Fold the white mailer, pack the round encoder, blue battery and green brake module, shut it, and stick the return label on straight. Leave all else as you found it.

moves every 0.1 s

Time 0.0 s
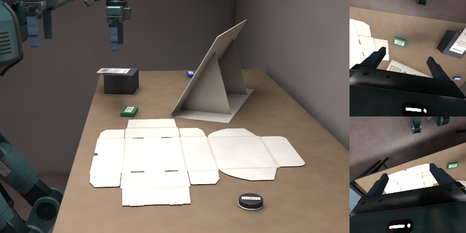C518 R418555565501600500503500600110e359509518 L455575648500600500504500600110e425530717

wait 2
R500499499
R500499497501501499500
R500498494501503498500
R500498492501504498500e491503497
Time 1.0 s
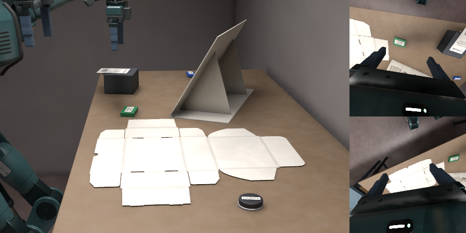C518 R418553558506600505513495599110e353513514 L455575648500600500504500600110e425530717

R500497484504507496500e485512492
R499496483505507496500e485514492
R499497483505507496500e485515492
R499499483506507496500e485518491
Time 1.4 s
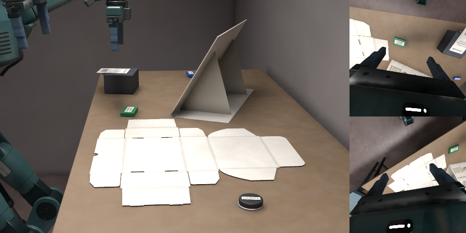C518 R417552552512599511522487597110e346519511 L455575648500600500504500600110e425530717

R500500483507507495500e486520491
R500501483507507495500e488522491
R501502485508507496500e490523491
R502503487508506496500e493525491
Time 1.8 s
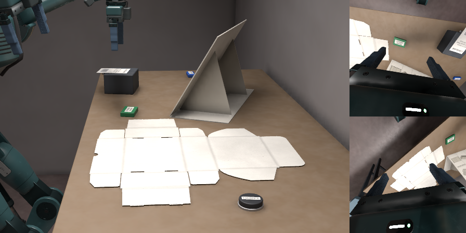C518 R417552544522595521531473591110e341529507 L455575648500600500504500600110e425530717

R503504488508505496500e496525492
R504506491509503497500e499526492
R507506494509502497500e503527492
R509506497508501497500e507526493
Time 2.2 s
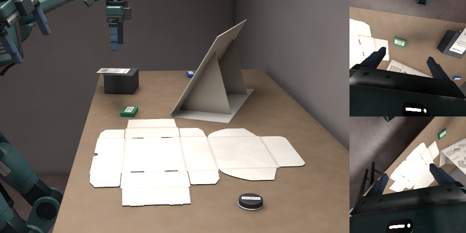C518 R419554540528590532534459584110e340540503 L455575648500600500504500600110e425530717

R510506500508501497500e509526494
R512506503507500497500e513524495
R514505507506498498500e518521495
R515503510505497498500e521516496
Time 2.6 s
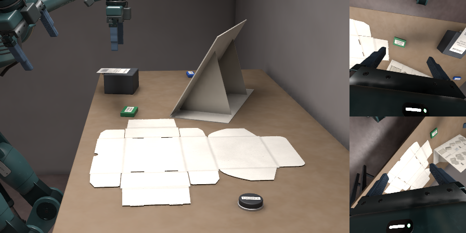C518 R424557540532585541533449580110e346551501 L455575648500600500504500600110e425530717

R516501513504496498500e522514498
R516500515503496498500e525511499
R517499516501496498500e526507500 Le500500499
R517497518500495498500e526502502
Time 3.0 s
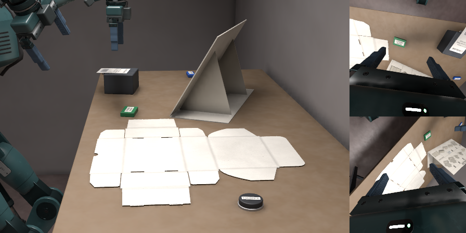C518 R431557547531582548526444579110e357556500 L455575648500600500504500600110e425530717

R517493520498495498500e527496503 Le500499499
R515493520497495498500e525491505
R514491519496496497500e523490505
R513491518495496498500e522486506
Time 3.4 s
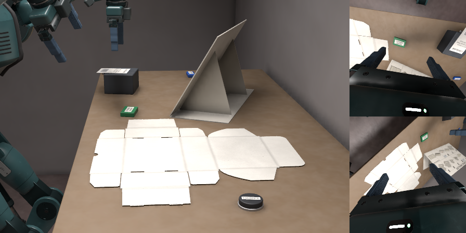C518 R438554555530583547518447583110e368553502 L455575648500600500504500600110e425529717

R512490517493497498500e519483506
R511489516492497497500e518481507
R509489514492498497500e515482507
R508489512492499497500e512479508
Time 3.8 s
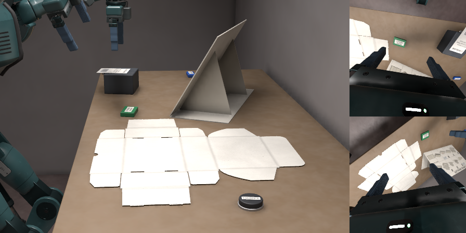C518 R443550562531587539513456589110e376545505 L455575648500600500504500600110e425529717

R507489510492500497500e509478508
R506488508492500497500e507478508
R506489506492500497500e505478508
R505489504492501497500e503479508
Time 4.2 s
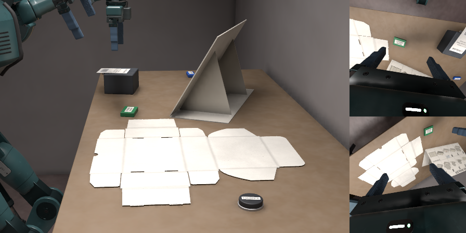C518 R446545566535589528511466594110e379535509 L455575648500600500504500600110e425529717

R504490503492502497500e501480508
R503490502493502497500e500483507
R502490501494502498500e499483507
R502491500494502498500e498485506
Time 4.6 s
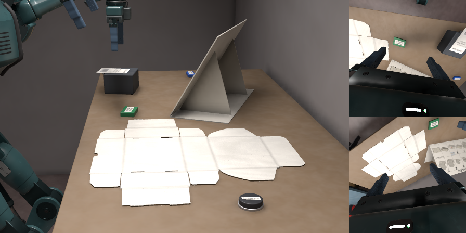C518 R447540567539591517513476596110e379527512 L455575648500600500504500600110e425529717

R502493499495502498500e498488505
R501494499496502498500e497490504
R501495499497501498500e497492503
R500496500498501499500e498493503
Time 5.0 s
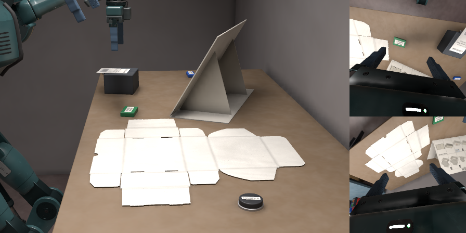C518 R448538566542590510514482597110e378523514 L455575648500600500504500600110e425529717

R500497500
R500499500499500500500
hold
R500500500
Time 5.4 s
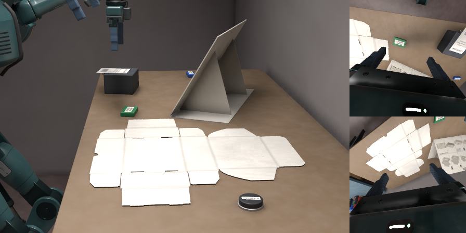C518 R448537566542590509515483597110e378521514 L455575648500600500504500600110e425529717

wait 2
B500499500
B501496501
B502493501
B503489501
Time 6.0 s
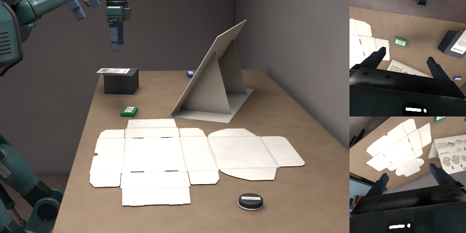C518 R449537565542590509515484598110e379521513 L456575647500600500504500600110e425529716

B503486502
B504482503
B505479504
B506476504
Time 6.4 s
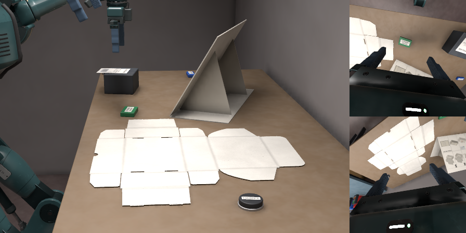C518 R451537557542590509514484598110e381521506 L457575639500600500503500600110e426529709

B506474504
B507471504
B507469505
B508466505
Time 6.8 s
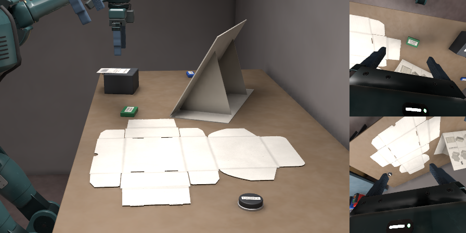C518 R454537546542590510512484598110e385521494 L459575628500600500502500600110e427529697

B508465505
B509464506
B509462506
B509462506
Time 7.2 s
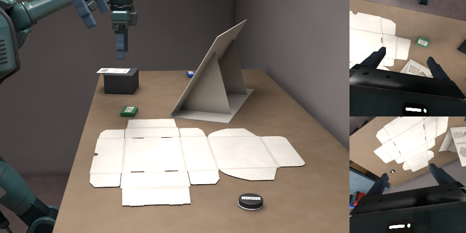C518 R459537532542590511511484598110e391521478 L463575614500600500500500600110e429529683

B509461506
B509461506
B509461506
B509462506
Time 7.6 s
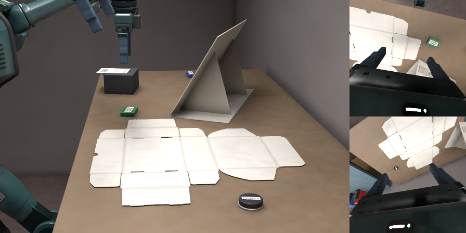C518 R464537518542590511509483598110e397521462 L466575600500600500499500600110e432529667

B509464506
B509465506
B508466505
B507467505
